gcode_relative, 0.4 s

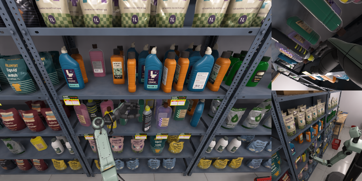R 676 -13 1007, -2 -100 4, 100 -2 0, 55, tips 19 19 148, 31 93 150, 8 93 150, -13 48 79. Base. Head 0 31. Camera 120 0 1513, 85 0 -52, 0 -100 0

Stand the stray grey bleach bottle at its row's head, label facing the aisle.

G91 G1 X11.9 Y-15.1 Z-3.6 A0.0 B0.0 C-1.7 S54.7
